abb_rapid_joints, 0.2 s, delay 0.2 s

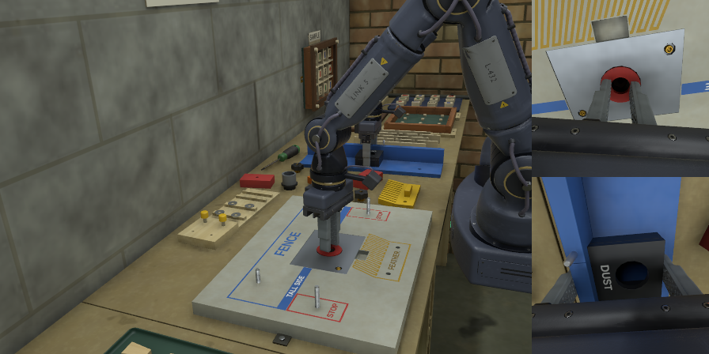R joints 19 30 9 106 -35 46 13, 437 -298 27, 0 0 -100, -2 100 0, 88. L joints 1 22 -10 117 -25 40 -5, 390 283 44, 0 1 -100, 24 97 1, 22. Torso joints 521. Base. Camera 141 1087 503, 40 -85 -35, -91 -40 -6
T_ROB_R: MoveAbsJ [18.6,29.8,8.9,106.4,-34.7,45.6,13.0], vmax, fine, tool0;
T_ROB_R: g_MoveTo 87.8;
T_ROB_L: MoveAbsJ [1.1,22.1,-10.4,116.6,-25.4,40.4,-5.2], vmax, fine, tool0;
T_ROB_L: g_MoveTo 22.0;
Set_torso [521.3];
Set_base [0.0,0.0,0.0];

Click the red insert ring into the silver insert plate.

T_ROB_R: MoveAbsJ [18.5,29.8,8.8,106.4,-34.8,45.7,13.2], vmax, fine, tool0;
T_ROB_R: g_MoveTo 77.7;
T_ROB_L: MoveAbsJ [1.4,23.3,-10.6,116.9,-25.7,38.8,-5.0], vmax, fine, tool0;
